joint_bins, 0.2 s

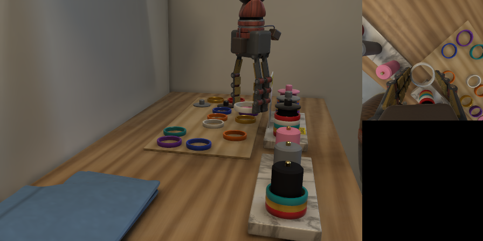R joints -10 10 37 102 -2 31 -33, 506 83 154, 0 -2 -100, 71 -71 1, 71. Torso joints 314. Base. Camera 505 1030 372, 17 -95 -27, -98 -18 -1

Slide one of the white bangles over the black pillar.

105 126 126 128 129 131 179 119 128 128 128 128
